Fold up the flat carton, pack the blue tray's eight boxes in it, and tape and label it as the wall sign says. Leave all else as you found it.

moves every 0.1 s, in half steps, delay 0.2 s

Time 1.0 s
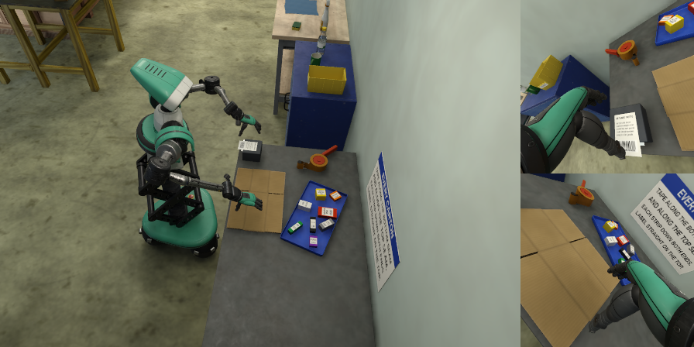C550 R503881517500600499597500526096t515488623i521606624m504606625r487607622l472604602e406794501 L502868641499600500404499474096t515512623i521394624m504394625r487393622l472396602e444835711

hold
Rt507504501i500503499m500501500
Rt537527501i501509496m500509499r500504499
Rt558557487i503525486m500522495r499513495l497504497
Rt552583467i505531479m500539482r497528485l494509493
Rt513589453i505531475m500536479r495531480l490516486
Rt487564463l491516485
Rt479533481i501506493m501510491r498511489l493513486
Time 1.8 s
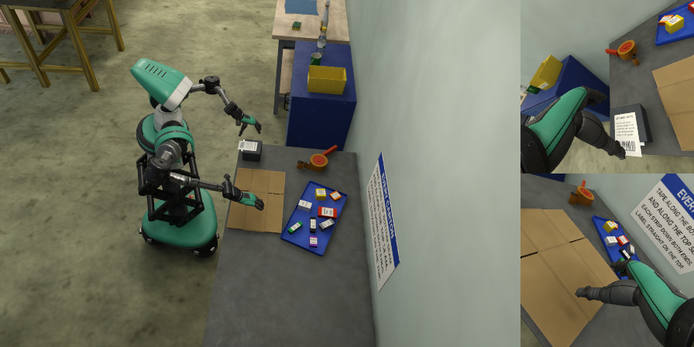C550 R503881517500600499597500526057t581568595i526637605m504643611r485632609l467611598e406794501 L502868641499600500404499474096t515512623i521394624m504394625r487393622l472396602e444835711

Rt487511495r499505494l497506493
Rt492505498i500501499r500503497l498504495
R501500503t495503498i500500499l499502497
R503500514503500503500
R509504536508500506500i500501498l499502497
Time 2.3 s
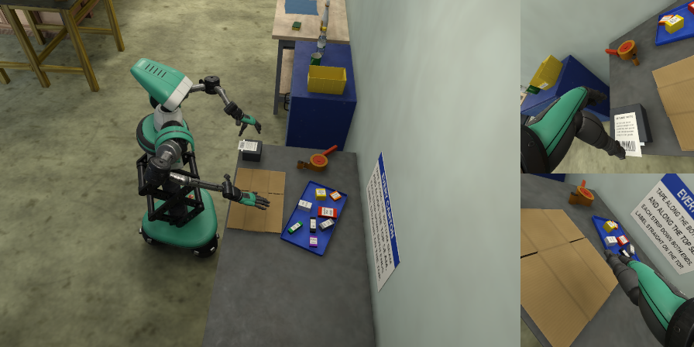C550 R503881517500600499597500526030t558602575i526642599m505653602r482645597l461621588e406794501 L502868641499600500404499474096t515512623i521394624m504394625r487393622l472396602e444835711

R514506560515502511500
R515508582519504517500l500502497
R515508604523506523500e552532489
R514506623528508527500l500502497
R509502634530512528500
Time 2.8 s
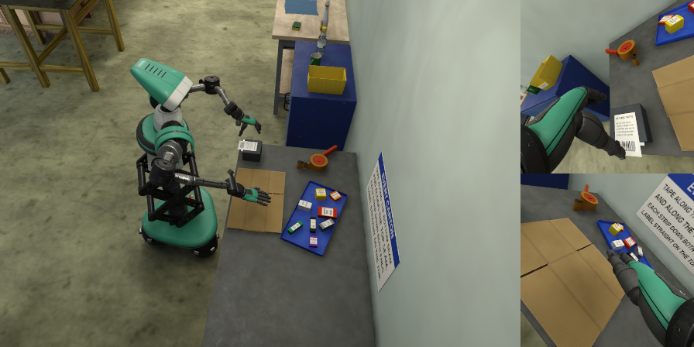C550 R505882531491599510597506524030t556604574i527643597m505653602r482645598l461621588e415797499 L502868641499600500404499474096t515512623i521394624m504394625r487393622l472396602e444835711

R503498638532518533500
R497492637533522535500
R495484632532528537500e561574499
R493476621531534539500e551582502
R494470604531542539500
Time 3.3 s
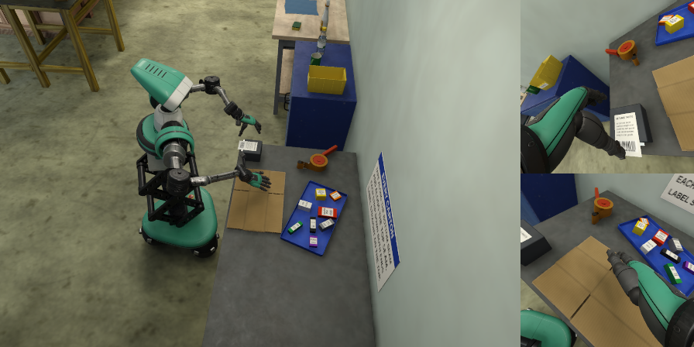C550 R506881566468587539595528515030t556604574i527643597m505653602r482645598l461620588e431813498 L502868641499600500404499474096t515512623i521394624m504394625r487393622l472396602e444835711

R496464583529546538500e526592506
R501462561527550539500e516590509
R504466536526552541500e506586511
R509466519523552538500e497582512
R508474501522550535500e489578515
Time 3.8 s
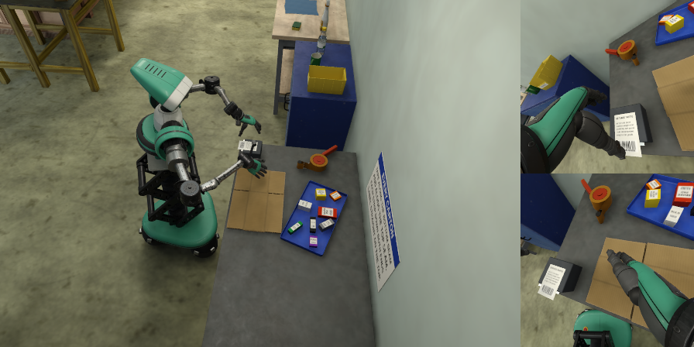C550 R505872590466557574578561489030t556604574i527643597m505653602r483645598l461621588e438836500 L502868641499600500404499474096t515512623i521394624m504394625r487393622l472396602e444835711

R509480489519548532500e485570515
R510486482514542528500e484556513
R508492482512536524500e486544512
R505494483508526518500e488530508
R503498488504516510500e491518505
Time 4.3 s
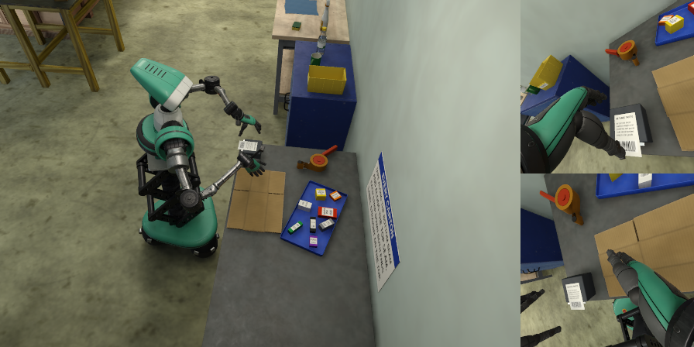C550 R507867589485539591553581474030t556604574i527643597m505653602r483645598l461621588e434852503 L502868641499600500404499474096t515512623i521394624m504394625r487393622l472396602e444835711

hold
R500500500
hold
hold
hold
B500497499
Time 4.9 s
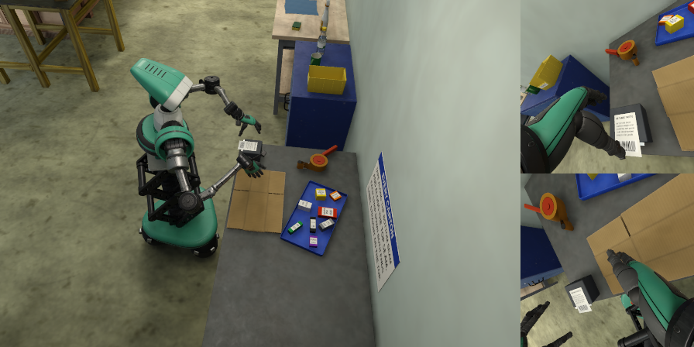C550 R508866587491535593545585472030t556604574i527643597m505653602r483645598l461621588e433854504 L502868641499600500404499474096t515512623i521394624m504394625r487393622l472396602e444835711

B499492496
B499484492
R500500494502500501500 B498477488
R500500494 B498469484
B497463480
B497457478
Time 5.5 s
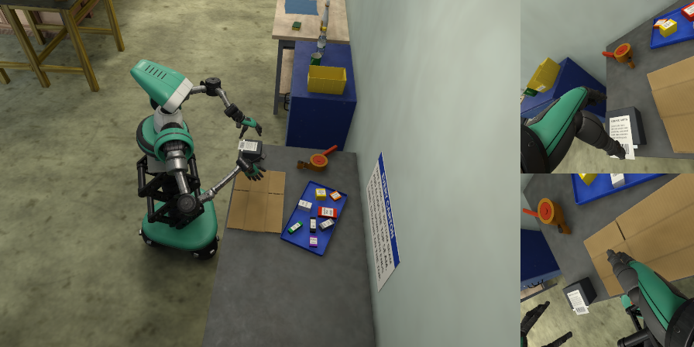C550 R509866575494535593543585471030t556604574i527643597m505653602r483645598l461621588e431854494 L504868629499600499403499477096t515512623i521394624m504394625r487393622l472396602e448835701

B496453476
B496449473
B495445471
B495442470
B495440469
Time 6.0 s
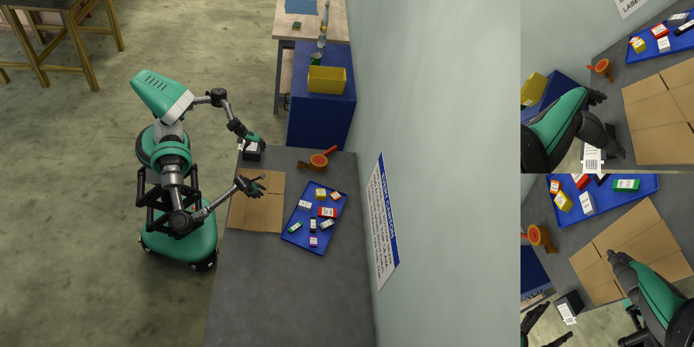C550 R509866539503535594541585467030t556604574i527643597m505653602r483645598l461621588e424854466 L509868594499600500401499486096t515512623i521394624m504394625r487393622l472396602e460835670

B495440468
Rl499502497 B494440468
B494441469
B495443470
B496446472
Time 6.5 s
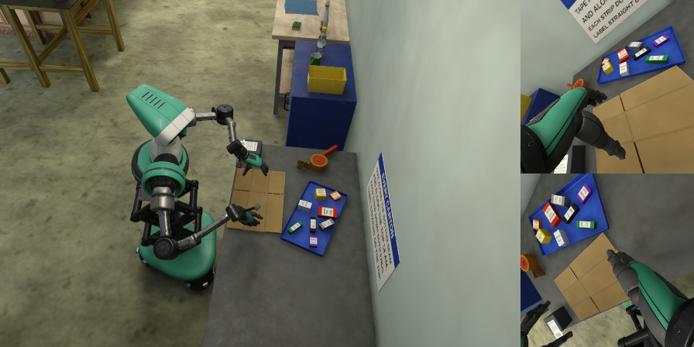C550 R504866495513535593537585463030t556604574i527643597m505653602r483645598l460621588e411854432 L510868549499600500400499497096t515512623i521394624m504394625r487393622l472396602e469835631

B496450474
B496455477
L498498504 B497460479
B498466482
B498473486
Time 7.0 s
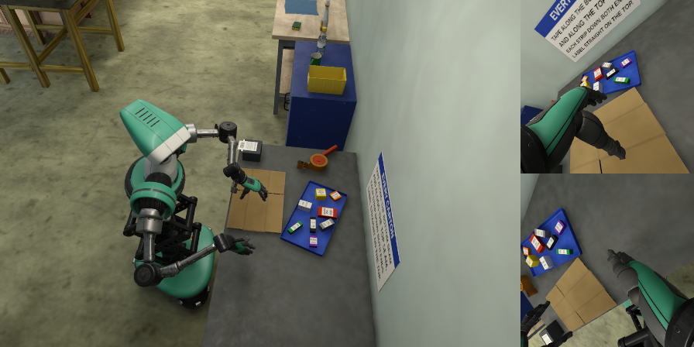C550 R497866463520535592534585460030t556604574i527643597m505653602r483645598l460621588e398854406 L507868516499600500400499505096t515512623i521394624m504394625r487393622l472396602e474835599

B498480490
B499487493
hold
hold
hold
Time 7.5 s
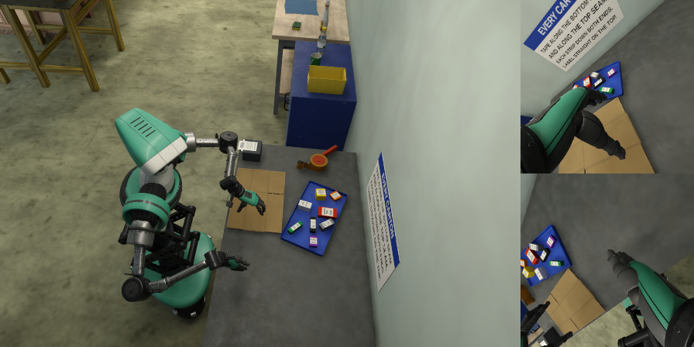C550 R492866447524535591532585459030t556604574i527643597m505653602r483645598l460621588e393854396 L505868500499600500400499509096t515512623i521394624m504394625r487393622l472396602e475835587

hold
hold
hold
Lt505497501i500497499m500499500
Lt534476501i501487494m500492499r500497499
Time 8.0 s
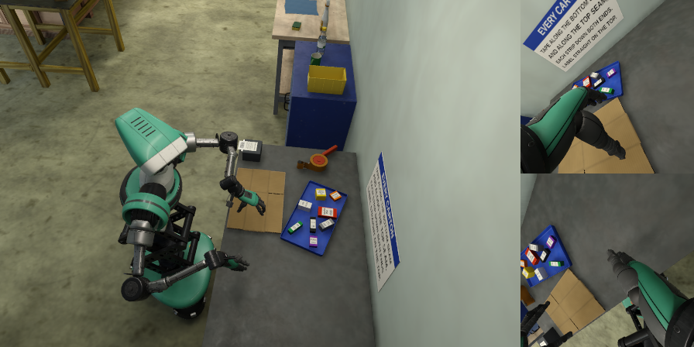C550 R492866448524535591532585459030t556604574i527643597m505653602r483645598l460621587e393854396 L505868501499600500400499509096t515512623i521394624m504394625r487393622l472396602e475835587

Lt557446489i503478488m500478495r499488496l498496497
Lt554419469i505468477m500465486r497475488l494493495
Lt517410453i505474479m500468483r496472484l491487489
Lt486432460m500479486r496480486l490484486
Li501494494m500489491r498489491l493488489
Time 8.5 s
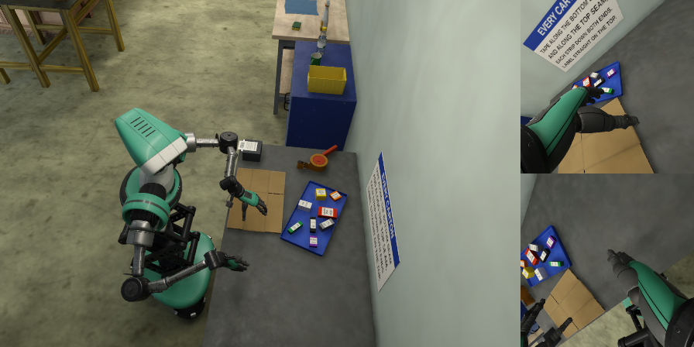C550 R492866448524535591532585459030t556604574i527643597m505653602r483645598l460621587e393854396 L505868501499600500400499509057t581435597i525364606m504360614r485370611l467391599e475835587

Li500497496m501494494r499493493
Lt493495498i500497496m501495495r499494493l499497497
L501500503l500500499
L504500506496496505500m500498498
L511502515491490511500r500499499
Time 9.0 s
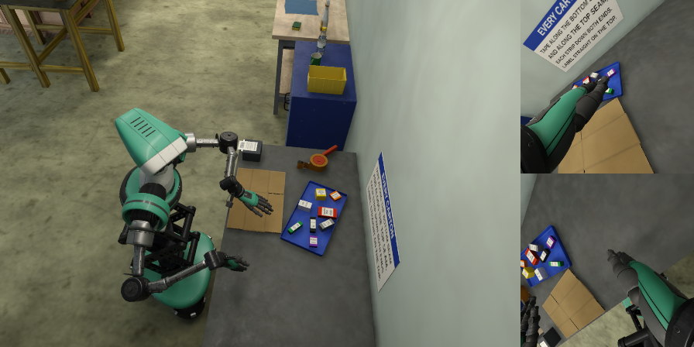C550 R492866448524535591532585459030t556604574i527643597m505653602r483645598l460622587e393854396 L505868501499600500400499509028t557397575i526359601m505348603r482357599l461379588e475835587

L520502530483484519500t501500500l499496495e489526526
L529506545478476528500e485538537
L537508561471470533500e478546547
L544512581467462538500e470550557
Rl500502497 L549512601463458541500t498499500e460552565
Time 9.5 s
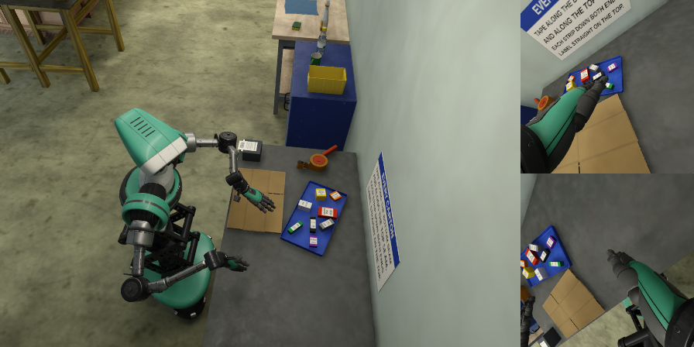C550 R492866448524535591532585459030t556604574i527643597m505653602r483645598l460622587e393854396 L510869509482597483402481494029t557397575i526359601m505347602r482355597l461380589e472842595

L550514619460454544500e451550571
L549516637457450541500e442546576
L546514654458446539500t500500499e435540577
L536510667459446535500t501500500e430530575
L528502672462446529500t500500499e427520571
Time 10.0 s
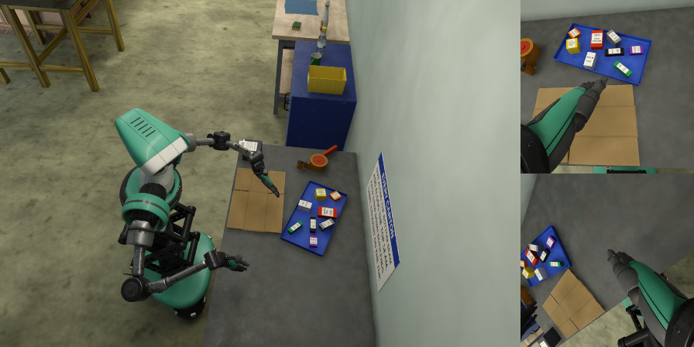C550 R493866448524535591532585459030t556604574i527643597m505653602r483645598l461622587e393854396 L522871538467573440424442471028t556396575i526359601m505347602r482355597l461379588e459854613

L520494671465448522500t499500500e427508567
L509486664469452517500t499500500e431500560
L502478650473458513500e437492552
L498472634477464508500e447488543
L495470611482470506500
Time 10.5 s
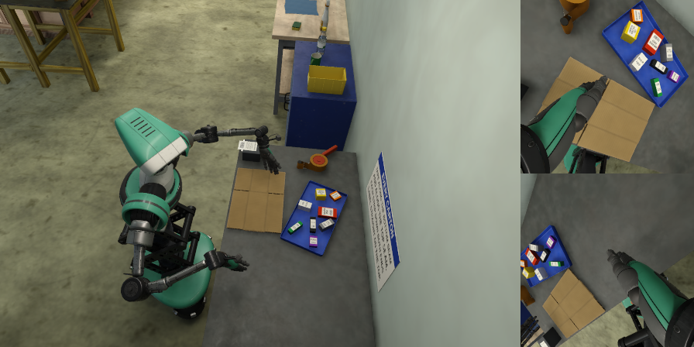C550 R492866448524535591532585459030t556604574i527643597m505653602r483645598l461622587e393854396 L526868579489545412452420465028t555396574i526359601m505347602r482355597l461379588e441856629

L493472584488478504500
L495478559491486501500
L497486533494492500500
hold
L499498502
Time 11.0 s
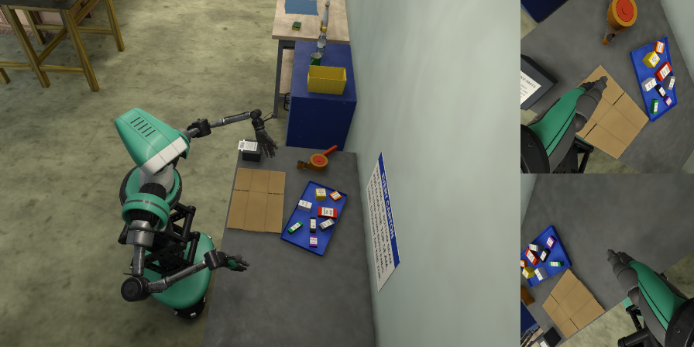C550 R492866448524535591532585459030t556604574i527643597m505653602r483645598l461622587e393854396 L526862598505535407460415466028t555396574i526359601m505347602r482355597l461379588e433853635

hold
hold
R500506506 L500508500
R499514517 L500518500
R501530533 L500530500
R505540545 L500536500
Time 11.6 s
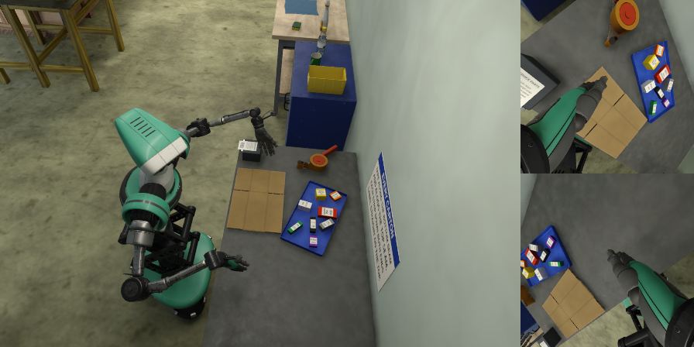C550 R492867449524535591532585459030t556604574i527643597m505653602r483645598l461622587e393855397 L526863599505535406460415466028t555396574i526359601m505347602r482355597l461379588e432853635

R504548554 L500534500l500501501
R503548551 L500526500l499498497
R501536539 L500512500
R500522526 L498504499l499497496
R502510512
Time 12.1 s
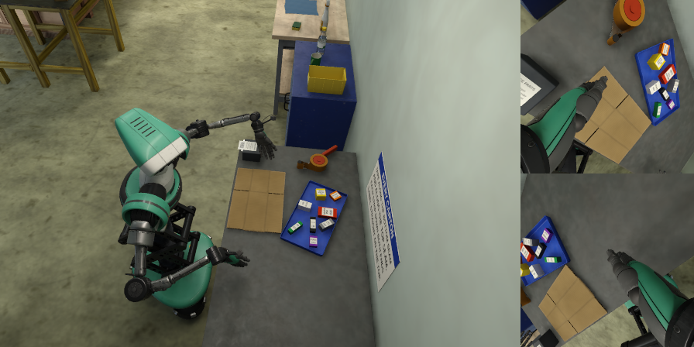C550 R493878461524535591532585459030t556604574i527643597m505653602r483645598l461622587e395859398 L526870599505535406460415466028t555396574i526359600m505347602r482355597l460380589e431856635

hold
hold
hold
L499514502
L498534504
L500558504500498500500
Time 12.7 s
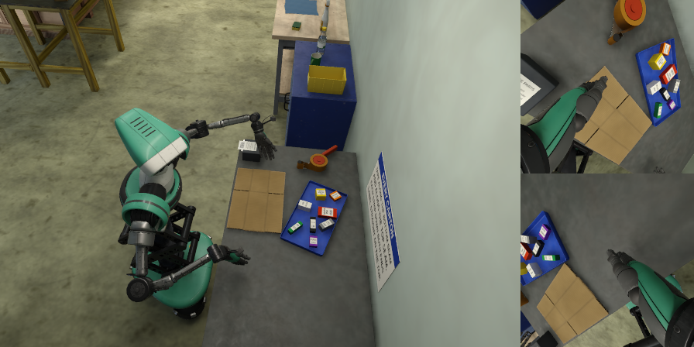C550 R494880463524535590532585458030t556604574i527643597m505653602r483645598l461622587e396859399 L526871599505535406460415466028t555396574i526359600m505347602r482355597l460380589e430856635

L500570506
L500572506
L498564506
Rl500501498 L499548502502500501500
L499532497
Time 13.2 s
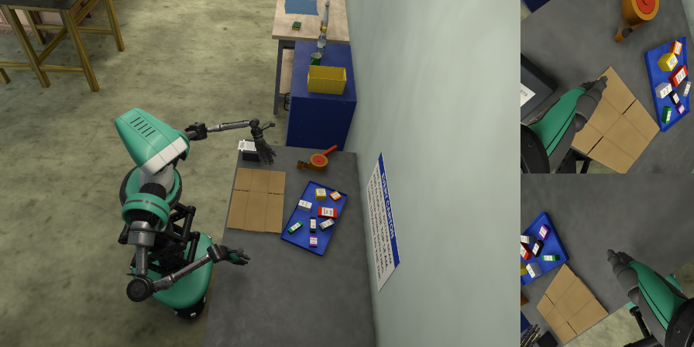C550 R494880463524535590532585458030t556604574i527643597m505653602r483645598l460622586e396859399 L526887601506534406460415466028t555396574i526359600m505347602r482355597l460380589e428861633

L498518488
Rl499502497 L493510480
L491502470
L489498465
L485498459
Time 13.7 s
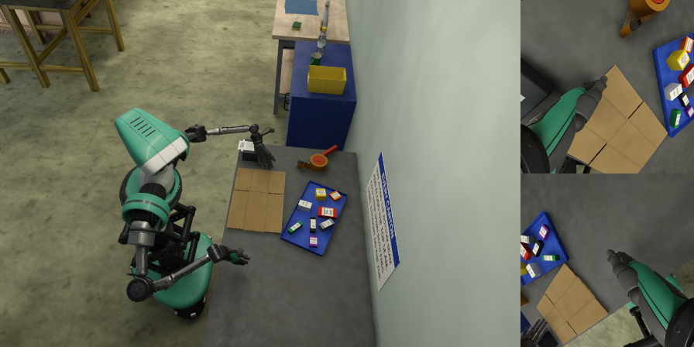C550 R494880463524535590532585458030t556604574i527643597m505653602r483645598l461621588e396859399 L525892597506535407460415465029t555396574i526359600m505346600r482355597l460380588e427863632

L483500454m499502503
L483500441r499502503
L483500426
L485500418m498505506r499504505
L485500418m498504505r499504504
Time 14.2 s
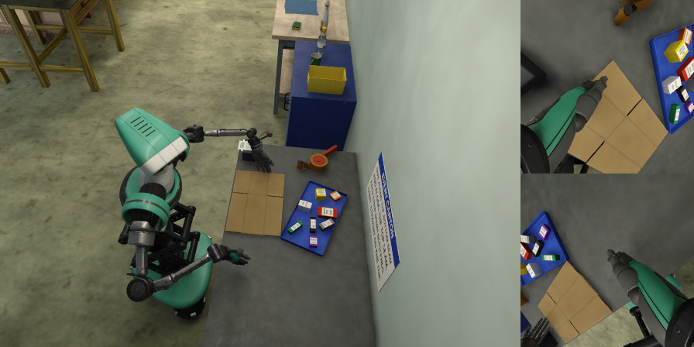C550 R494880463524535590532585458030t556604574i527643597m505653602r483645598l460621588e396859399 L521892585506537407460416464029t555396574i526359600m505345600r483353596l460379588e424865632

L485500418l500498497
L486500418m499502502r500502502
L486500418r500502502
L487500421m499501501
L488498430
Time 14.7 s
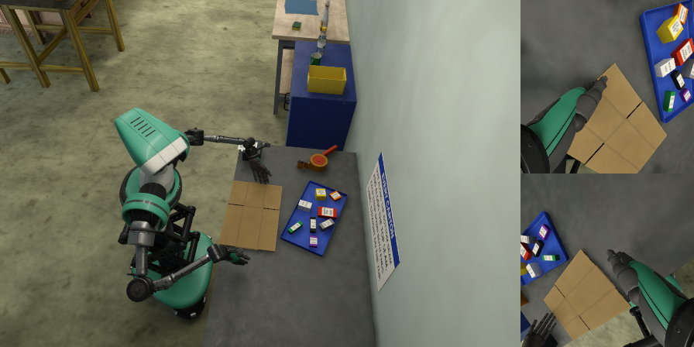C550 R494880463524535590532585458030t556604574i527643597m505653602r483645598l460621587e396859399 L518892566506536407460415465028t555396574i526359600m504347603r482356598l461380588e425869629

L490498442
L491488459r501501501
L495476476498500499500m500501500
L497460497499502497500m501500499e510486508
L500454515502506496500m501498498r500499499
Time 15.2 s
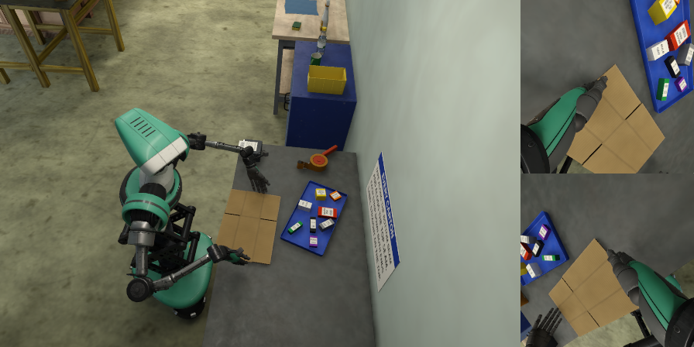C550 R494880463524535590532585458030t556604574i527643597m505653602r483645598l460621587e396859399 L515891551506536407460415465028t555396574i526359600m503348604r482357599l461380588e428871625

L499468523505514489500
L499492523508522482500
L497508523509528478500r500499499
L495512522510530476500
L495512522510530476500
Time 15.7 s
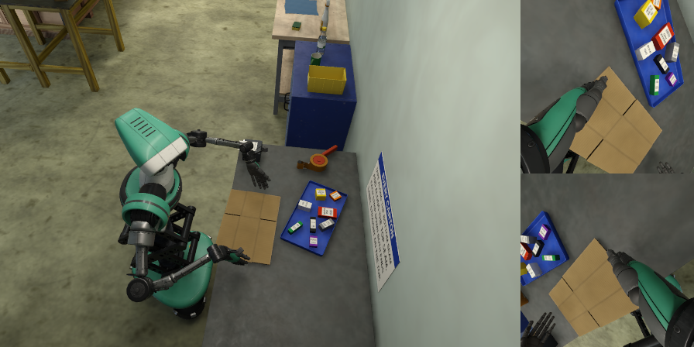C550 R494880463524535590532585458030t556604574i527643597m505653602r483645598l460622587e396859399 L515884555499539408449421467029t555396574i526359600m504346602r483356598l461380588e428867629

L495512522510528476500
L496508514506518485500
L498504506502508494500
hold
hold
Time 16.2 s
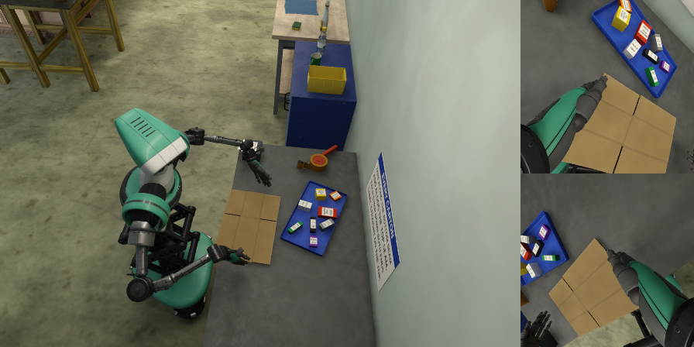C550 R494880463524535590532585458030t556604574i527643597m505653602r483645598l460622587e396859399 L513887560486547413430433476029t555396574i526359600m504346602r483355597l461379588e426866630

L497504507504510491500
L496510516508524480500
L495512522512530477500
L495512522512530477500
L493512521510530476500i500497497
